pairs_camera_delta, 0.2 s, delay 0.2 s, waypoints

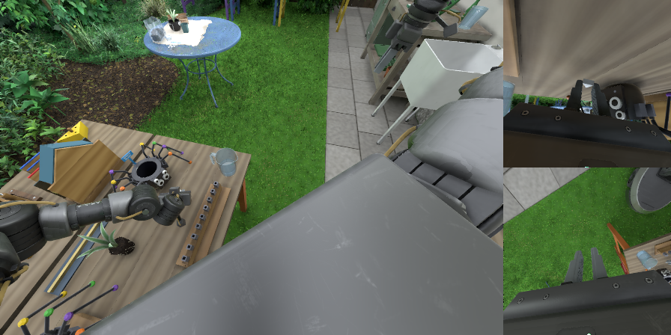R 429 -337 562, -12 48 87, -45 75 -48, 16. L -314 109 731, -25 -12 96, -97 6 -24, 18. Base. Camera 718, 0 -54 -84

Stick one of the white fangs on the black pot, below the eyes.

R: position x=+1 y=+0 z=+0 | L: position x=-6 y=-9 z=-4 rotation rx=-9.3 ry=-2.6 rz=+16.2 grip=-8 | base forward=+0 left=+0 turn_left=+0.0
